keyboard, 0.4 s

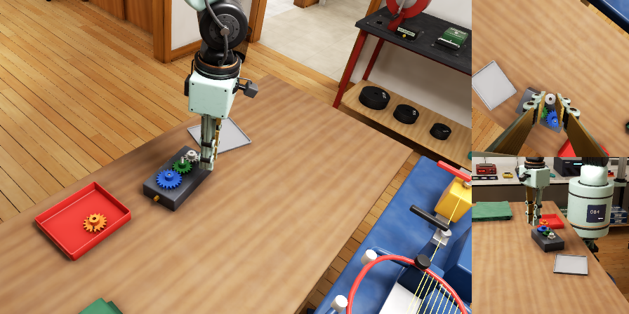R 13 596 625, 1 100 0, -19 0 -98, 27. Camera 736, 9 68 72, 99 -13 0

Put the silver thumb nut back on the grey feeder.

> a54 f5 w31 q7 x27
